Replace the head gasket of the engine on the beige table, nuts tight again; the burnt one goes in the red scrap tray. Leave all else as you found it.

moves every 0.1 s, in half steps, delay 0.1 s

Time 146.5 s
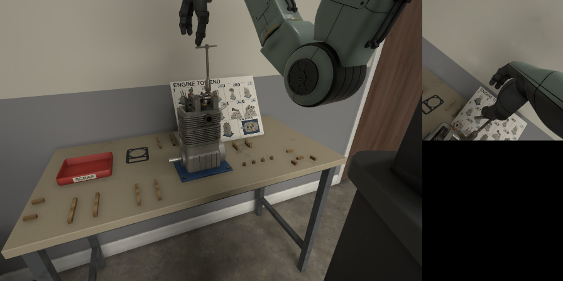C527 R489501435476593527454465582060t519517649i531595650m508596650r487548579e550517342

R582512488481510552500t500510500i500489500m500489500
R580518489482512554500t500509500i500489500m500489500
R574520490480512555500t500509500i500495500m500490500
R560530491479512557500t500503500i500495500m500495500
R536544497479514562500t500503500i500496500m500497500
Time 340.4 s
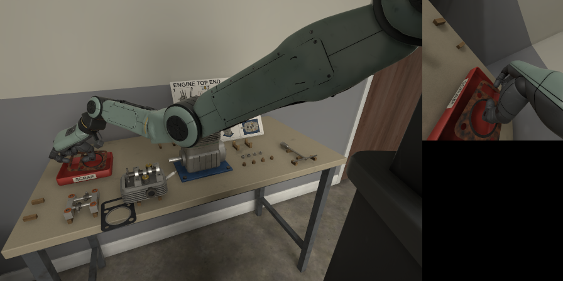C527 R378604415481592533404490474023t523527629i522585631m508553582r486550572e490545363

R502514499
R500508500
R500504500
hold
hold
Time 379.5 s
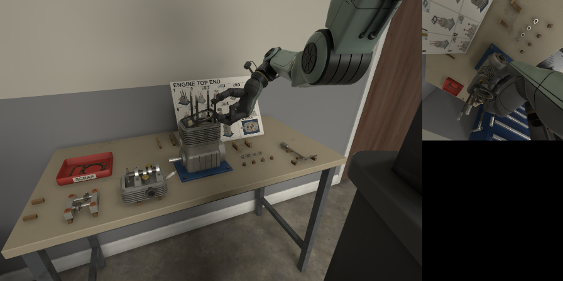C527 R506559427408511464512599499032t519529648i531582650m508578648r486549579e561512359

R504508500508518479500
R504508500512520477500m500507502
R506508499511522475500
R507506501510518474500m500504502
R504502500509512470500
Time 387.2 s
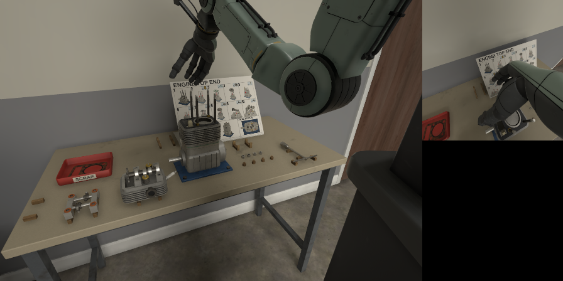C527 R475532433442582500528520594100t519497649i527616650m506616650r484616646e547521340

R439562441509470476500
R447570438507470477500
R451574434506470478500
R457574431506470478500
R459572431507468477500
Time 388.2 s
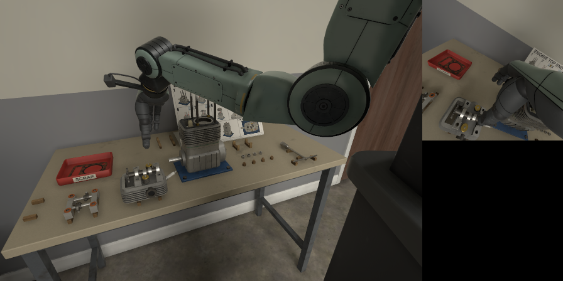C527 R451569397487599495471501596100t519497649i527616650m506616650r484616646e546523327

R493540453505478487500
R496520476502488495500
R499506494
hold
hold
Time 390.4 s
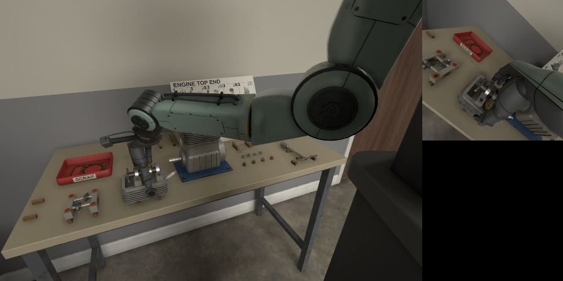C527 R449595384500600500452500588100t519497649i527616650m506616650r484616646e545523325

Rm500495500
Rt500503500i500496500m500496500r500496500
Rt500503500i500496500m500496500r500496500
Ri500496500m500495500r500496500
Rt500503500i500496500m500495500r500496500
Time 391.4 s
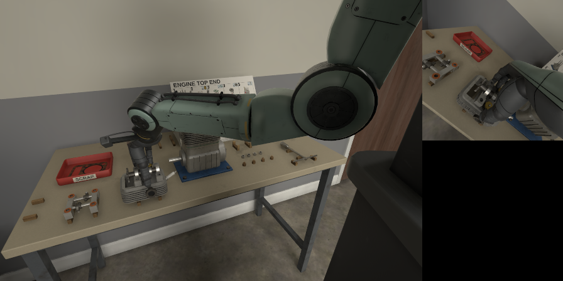C527 R449595384500600500452500588081t519505649i527609650m506602650r484604646e545523325

Rt500503500i500501500r500495500
Rr500495500
Rt500503500r499500500
Rt500504500i500498500m500498499r500500499
Rt501519499i500489500m500494499r500498499
Rt502533496i500481500m500489498r500495500
Rt502537494i500480499m500488498r500494500
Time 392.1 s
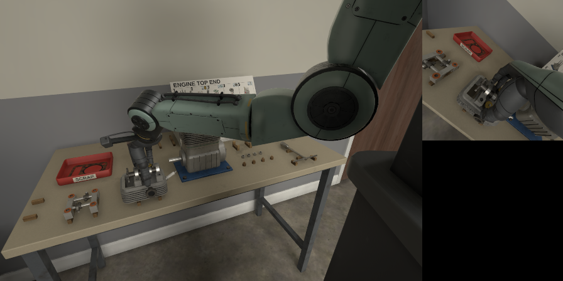C527 R449595384500600500452500588074t520510649i527607650m506600650r484600645e545523325

Rt502539493i500478499m500486498
Ri500478499m500486498r501494499
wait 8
R500496500
R500488500
R499472503
R499454507
R499430513501498502500
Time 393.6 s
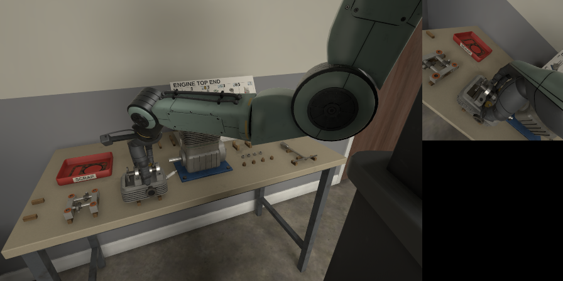C527 R449593385500600500452500588072t520511649i527606650m506598650r484599645e546523325

R502408514
R503400516
R501400517
R499398518
R498390520
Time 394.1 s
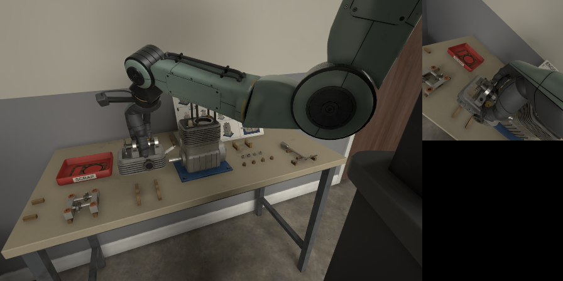C527 R449573388499600500451500587072t520511649i527606650m507598650r484599645e546523326

R500388520
R500388520
R502388519
R503388521
R508396523
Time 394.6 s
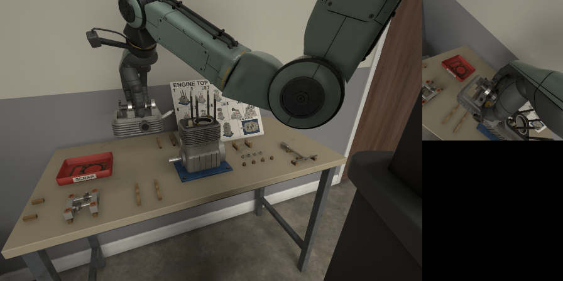C527 R449543394499600500451500587072t521511649i527606650m507597650r484599645e539521331

R513404525t500539493r501494500
R528418529
R541434534
R556452539
R567466543
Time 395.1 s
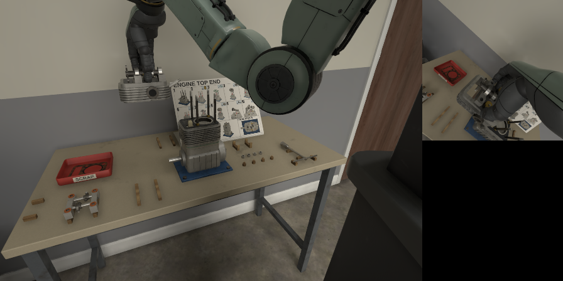C527 R456524403499600500451500587072t520511649i527606650m507597650r484599646e532518338

R577480547
R585488550
R587492549502500499500
R584494546
R571494539
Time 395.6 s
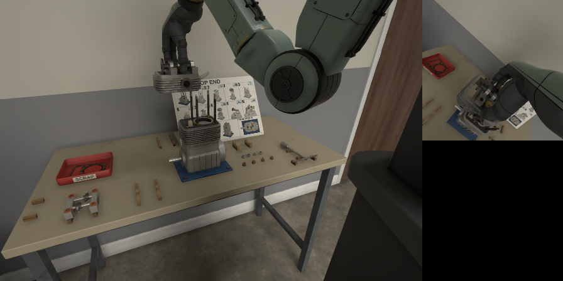C527 R479522417499600500450500587072t520511649i527606650m507597650r483599646e540519342

R560494528
R542496517
R528494510
hold
R504490498
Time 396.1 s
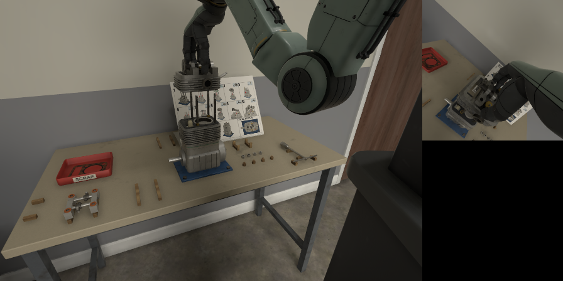C527 R491523423499600500450500587072t520511649i527606650m507596650r483599646e547520343

Rm498490498
hold
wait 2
R503488497
R503486497
hold
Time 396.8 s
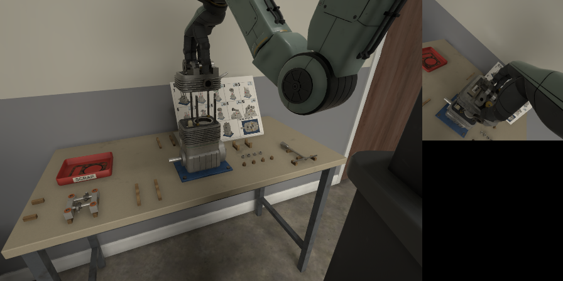C527 R492523423500600500451500587072t520511649i526606650m507596650r483599646e547520343

hold
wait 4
R501494497
R500500496
R502502495502498499500
R502500495
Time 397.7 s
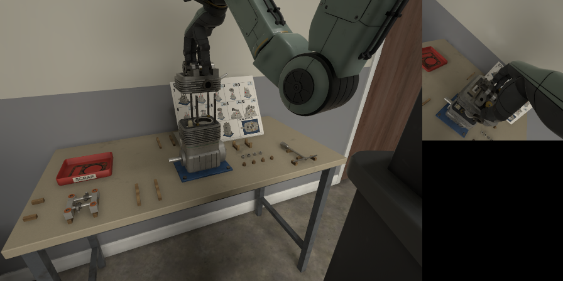C527 R491525423500600500450500587072t520511649i526606650m507596650r483599646e547521342

R500496496
R498494496t500539493i502477499m497490498
R501492497
R505492496
R505490498
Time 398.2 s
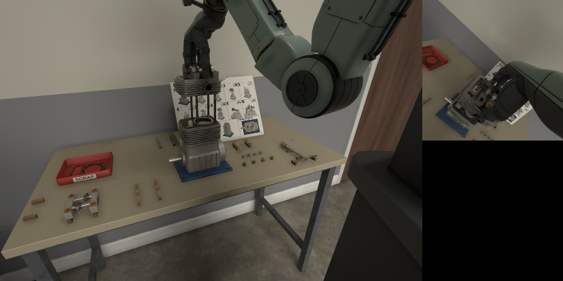C527 R491526422500600501450499586072t519511649i527606650m506597650r483599646e548521341

R505490502
R502492504
R496492502
R495494498
R497494493
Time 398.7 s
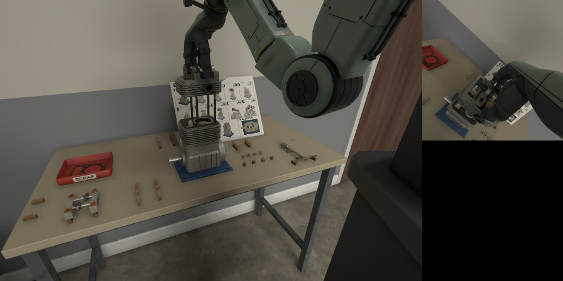C527 R491527423500600501450499586072t519511649i527606650m506597650r483599646e548521341

R503492492
R507490495
R505490498
R504492500
R502492499
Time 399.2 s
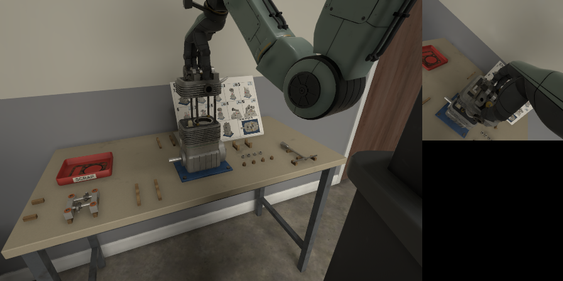C527 R492528423500600501450499586072t519511649i527606650m506597650r483599646e549521340

R499492498
R501496497
R501500497
R501498497
hold
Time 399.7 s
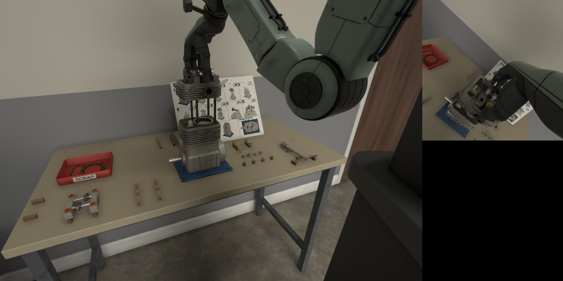C527 R491530423500600501450499586072t519511649i527606650m506597650r483599646e549521339

hold
R501498497
R501510497
R503522497t502539493i501478499r502493499
R501528497
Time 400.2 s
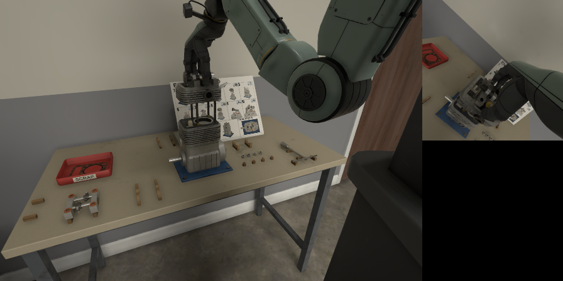C527 R491533423500600501450499586072t519511649i527606650m506597650r483599646e550522338

R501532497
R501532497
R504532498
R504530498
R501522497
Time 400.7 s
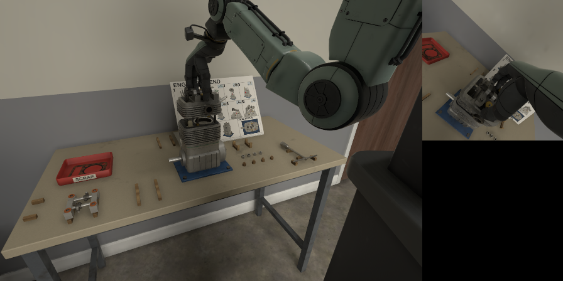C527 R491544423500600501450499586072t519511649i527606650m506597650r483599646e553523333

R501514497
R501504497
R501498497
R501496497
R501496497
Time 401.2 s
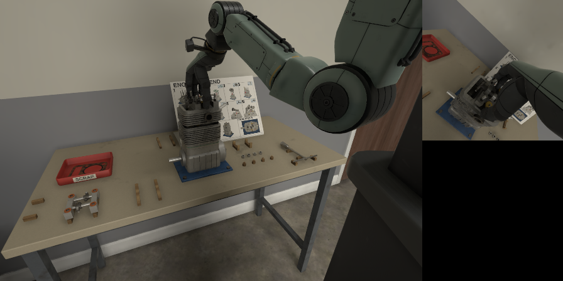C527 R491550423500600501450499586072t519511649i527606650m506597650r483599646e554524331

R503498497
R503500497
R504502498
R502504499
R502508499
R502510499
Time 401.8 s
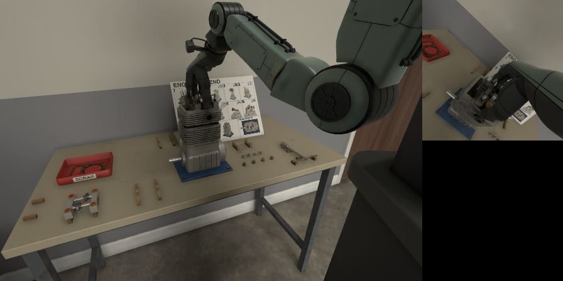C527 R491550423500600501450499586072t519511649i527606650m506597650r483599645e554523330

R502512499
R502514499
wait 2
R501504497
R501494497
R501494497500498500500
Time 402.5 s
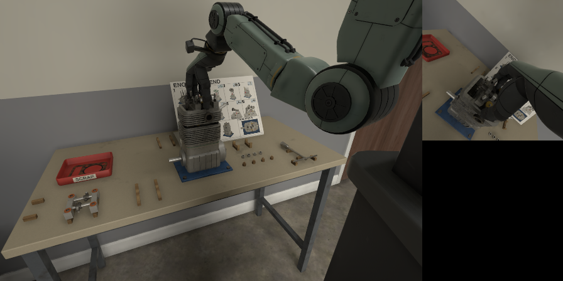C527 R491550423500600501450499586072t519511649i527606650m506597650r483599645e554524330

R503496497
R504496498500500500500
R504496500500502500500
R501492502500504500500
R500490500502504499500
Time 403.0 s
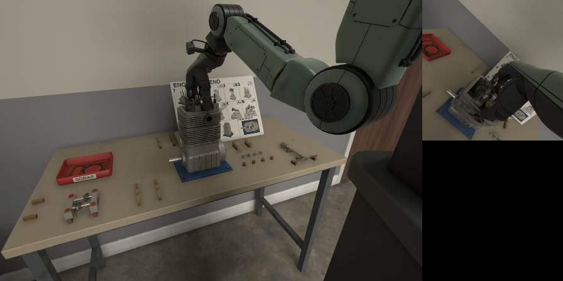C527 R492552423500600501449499586072t520511649i527607650m506597650r483599645e555524330

R499492498
R498494496t502541492i501474498m497486497
R501498497500500500500t502539491i500474497m498485497r502493499
R505498496500498500500t502540491
R505500498
